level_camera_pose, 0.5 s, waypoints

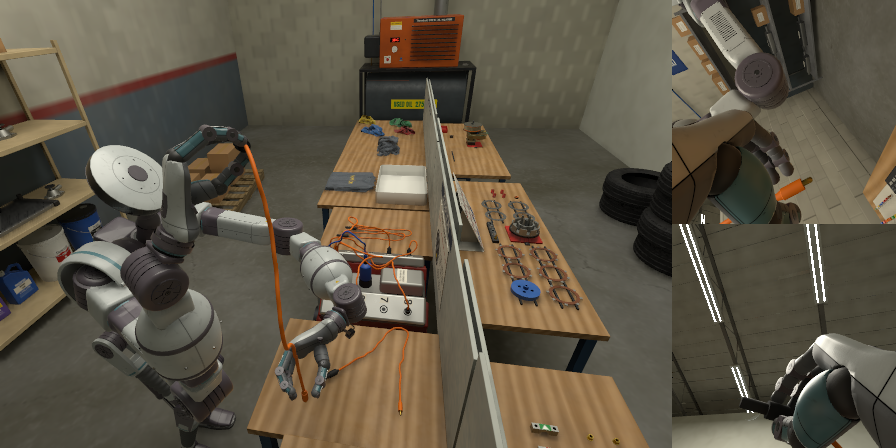R -173 200 579, 80 -26 55, -21 -97 -15, 12, tips 21 44 152, 35 76 155, 9 76 154. L -107 768 520, -1 22 -97, 100 1 0, 34, tips 22 -31 153, 33 -85 155, 9 -86 154. Base. Camera 1148, -2 52 85, 100 4 0
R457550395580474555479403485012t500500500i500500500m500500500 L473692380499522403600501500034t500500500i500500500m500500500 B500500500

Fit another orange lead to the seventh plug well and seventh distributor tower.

R457550395580474555479403486000t505531487i496480492m499486494 L473692379499526404600502500025t500493499i500505499m500504499
